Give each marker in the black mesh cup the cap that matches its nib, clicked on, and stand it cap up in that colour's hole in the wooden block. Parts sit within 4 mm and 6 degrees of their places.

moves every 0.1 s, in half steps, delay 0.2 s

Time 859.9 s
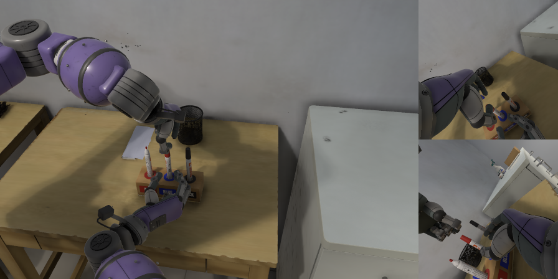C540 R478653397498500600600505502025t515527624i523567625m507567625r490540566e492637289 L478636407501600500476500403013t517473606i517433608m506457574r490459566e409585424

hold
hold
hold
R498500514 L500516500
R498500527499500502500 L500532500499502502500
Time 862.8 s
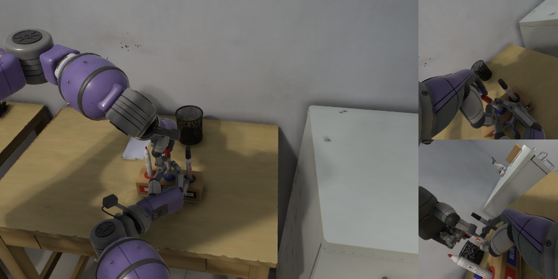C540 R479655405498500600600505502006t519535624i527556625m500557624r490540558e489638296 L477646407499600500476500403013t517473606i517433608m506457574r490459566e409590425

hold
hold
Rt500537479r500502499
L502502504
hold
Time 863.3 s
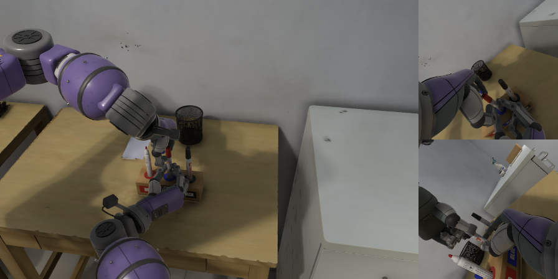C540 R479655405498499600600504502006t519535624i522556625m500557624r490542556e489638296 L477646407499600500476500403013t517473606i517433608m506457574r490459566e409590425

Rt499537480
hold
L500500500
R497518500t500542475i498479490m504480489
R497522500t500543473i497478489m504479488
R499524502t499544473
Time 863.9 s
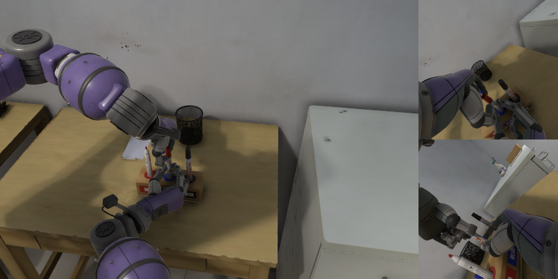C540 R479655405498499600600504502006t519535624i522557625m500557624r490543555e489638296 L477646407499600500476500403013t517473606i517433608m506457574r490459566e409590425

Rt500542474
Ri495479489
R500514503t500540475i494480490
Rt507528482i496485493m498480489
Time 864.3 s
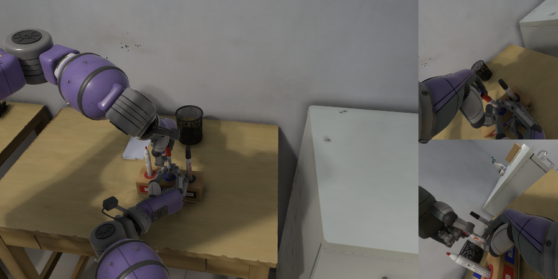C540 R478656405498499600600505502004t518538623i525556625m507557624r490543555e489639296 L477646407499600500476500403013t517473606i517433608m506457574r490459566e409590425

Rm498480489
Rt502489506i501508504m500501502r500497511 Li500501499
Rt502493506i502504504m501498502
Ri502502503m501497501
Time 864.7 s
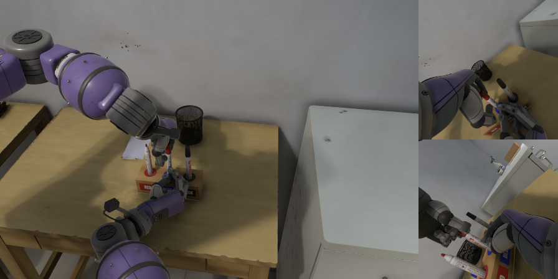C540 R479658405498500600600506502000t513551619i522547622m505554624r490543555e488639296 L477646407500600500476500403014t517473606i517432608m506457574r490459566e409590425

Rt502499501i499499499m500495497r500500502
R500500500t504519490i496487494m499484491r500500498 L500500500i500502499
Rt507535477i494479489m498476485r500500497
Rt508539472i494477487m496474483r500500497 Lm500499500
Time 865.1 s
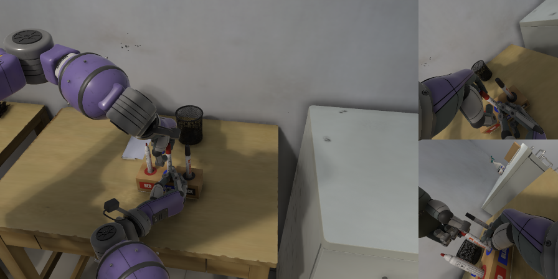C540 R478658405498500600600506502000t514549622i524551625m507555626r490540566e488639296 L477646407500600500476499403014t517473606i517432608m506457574r490459566e409590425

Rr500500497 Li500502500
R500500500i494480488r500500497
Rt508535475i495482490m498476485 Lm500500501
R500498500t506518487i499494496m498487491r500500501 Li500503499
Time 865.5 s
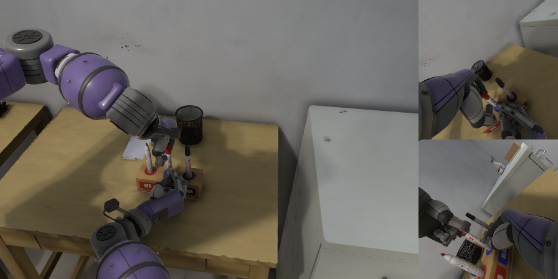C540 R478658405498500600600506502000t514552621i523547623m506554626r490540562e488639296 L477646408500600500476499403014t517473606i517432608m506456574r490459566e408590425

Rt503491499i502509501m499504498r500500504
Rt502474503i502519503m501515501r500500505
Rt500469506i502520504m503523506
Rt500472506m503521504
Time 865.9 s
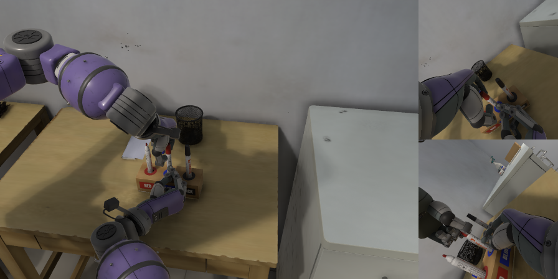C540 R478657405498500600600505502000t515555617i524549623m503549621r490540563e488639296 L477646407500600500476499403014t517473606i517433608m506456575r490459566e409590425

Rt499490501i500506500m503510501
Rt500497501m501500500
R500500494i499500500m500495500
R500500482i499500500m499495499
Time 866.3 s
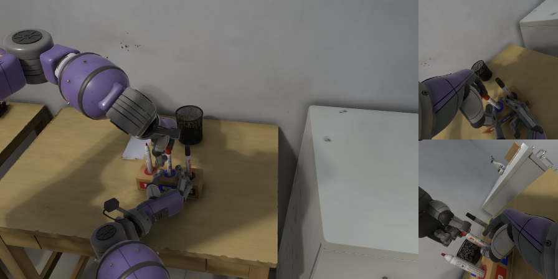C540 R478658405498500600600506502029t515526623i526567626m507573626r490540566e488639296 L477646408500600500476499403013t517473606i517433608m506456575r490459566e409590425

R502500467 L500492500
R502500454t500501500 L500472500m499500500
R502500449t500501501i499499500m500499500 L501454498i500501500
R500498457e510496469 L501450498
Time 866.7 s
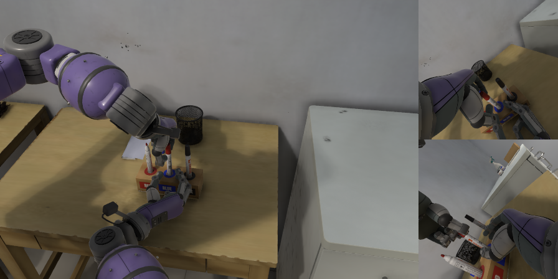C540 R478658401498500600600506502027t515526624i525567626m506568626r490540566e489639293 L477646408499600499476499403013t517473606i517433608m506456575r490459566e408590425

R499500473 L500460500i500499500m501500500
R500500487i500500499 L499478502i500499500
L499494502
hold
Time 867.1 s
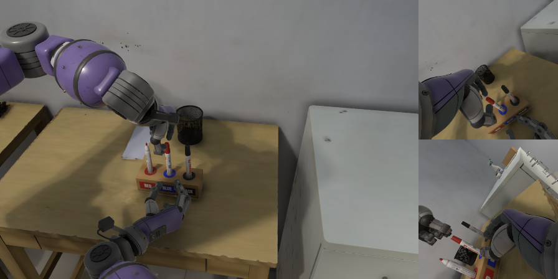C540 R478658393498500600600506502025t515526625i524567626m506567626r490540566e492639286 L477637407500600500476500403013t517473606i517434608m506457575r490459566e408586425

hold
hold
hold
hold
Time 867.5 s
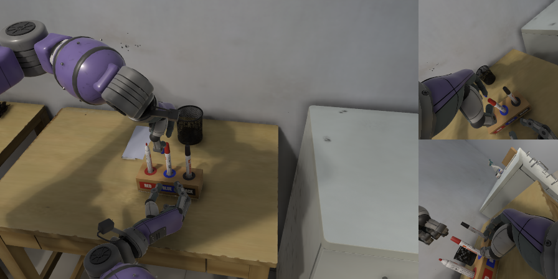C540 R479658392498500600600506502025t515526625i524567625m506567626r490540566e492639285 L477636408499600500476499403013t517473606i517433608m507456575r490459566e408586425

hold
hold
hold
hold
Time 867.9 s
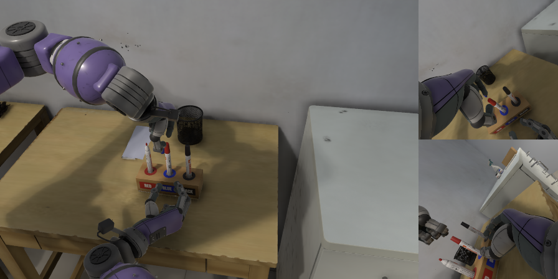C540 R479658392498500600600506502025t515526625i524567625m506567626r490540566e492639285 L477636407499600500476499403013t517473606i517433608m507456575r490459566e408586425

hold
hold
hold
hold
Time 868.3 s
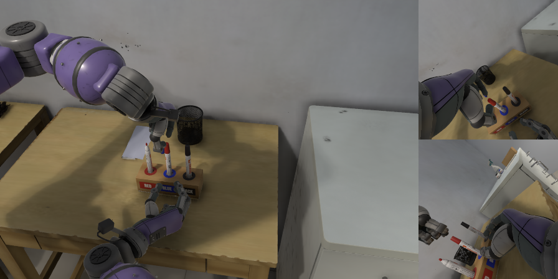C540 R479658392498500600600506502025t515526625i524567625m506567626r490540566e492639285 L477636407499600500476499403013t517473606i517433608m507456575r490459566e408586425

hold
hold
R500498503
R498488517500502500500 L499500510501502498500
R497478531 L499500520
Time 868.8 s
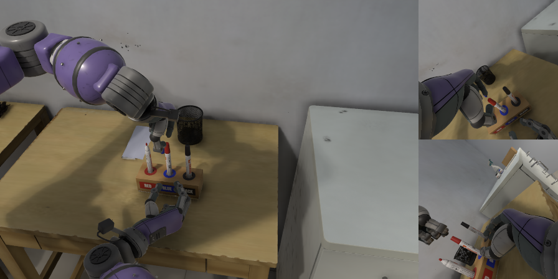C540 R479658392498500600600506502025t515526625i524567625m506567626r490540566e492639285 L477636407499600500476499403013t517473606i517433608m507456575r490459566e408586425

R496478536500504500500 L498500517500502500500
R497478531
R498486517
hold
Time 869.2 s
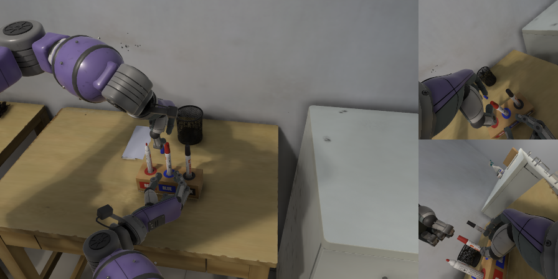C540 R478653399500500600600506500025t515526625i524567625m506567626r490540566e490639292 L477636410500600500474500403013t517473606i517433608m507456575r490459566e406586426

R500500500
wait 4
L498500499
hold
hold
hold
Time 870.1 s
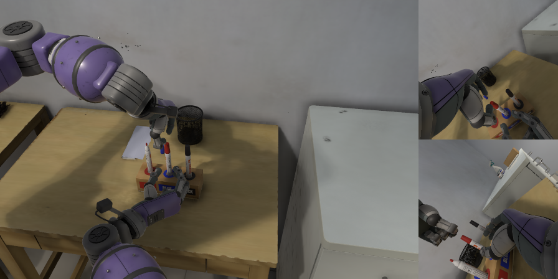C540 R478653400500500600600506500025t515526625i524567625m506567626r490540566e490639292 L477636410500600500474500403013t517473606i517433608m507456575r490459566e406586426

R500500516500500497500 L500516500
R499500528e494496529 L499532502
R498500533e491496532 L499540502
R501502527t500504500i500498501m500497500e492498525 L502536501
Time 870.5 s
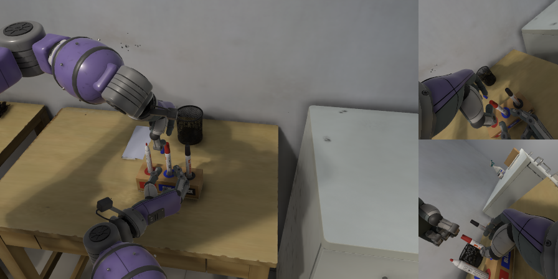C540 R478653403500500600600505500025t515526625i524567625m506567626r490540566e490639295 L477639410500600500474500403013t517473606i517433608m507456575r490459566e406588426

R500500524t500506500i500496501m500494500e492500522 L500532500
R500500521i500495500e493500520 L500526500
R500500516t500506500i500493500m500494500 L500514500
R500500506t500505500i500493500m500494500
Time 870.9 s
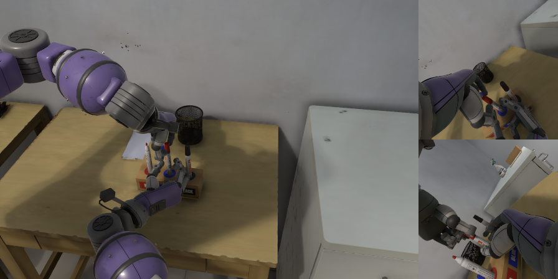C540 R478653408500500600600505500016t515531625i524563626m506562626r490540566e488638299 L477646410500600500474500403013t517473606i517433608m507456575r490459566e406591426

R500498500500502500500t500505500i500494500m500494500
Rt500500499i500493499m500499499
Rt501510497i499494498m500495497
Rt503526490i497488495m499488494r500500498
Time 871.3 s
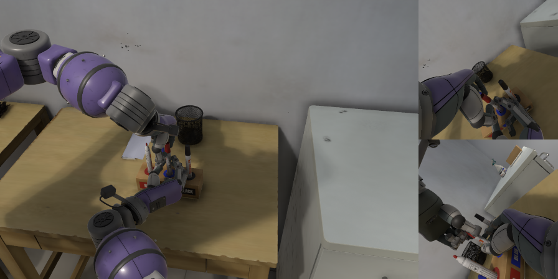C540 R478653409501500600600505499010t515533625i524558626m506558627r490540566e488638300 L477646410500600500474500403013t517473606i517433608m507456575r490459566e406591426

Rt505539480i495482491m499482490r500500497 Lm499500500
R500502500t506541477i495480490m498481489
R500508500m500480489r500500497
R498518499t507539478i497479490r500500497
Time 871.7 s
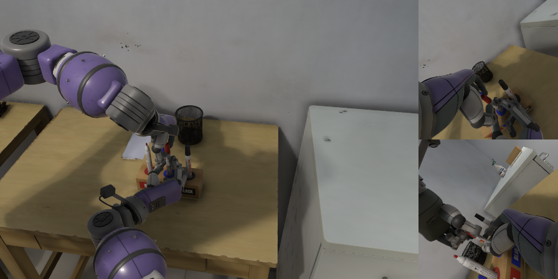C540 R478652409501500600600504499006t514536624i523556626m502557625r490540563e488638300 L477646410500600500474500403013t517473606i517433608m506457575r490459566e406591426

R501518498
R501522498r500501497
R501522498
hold
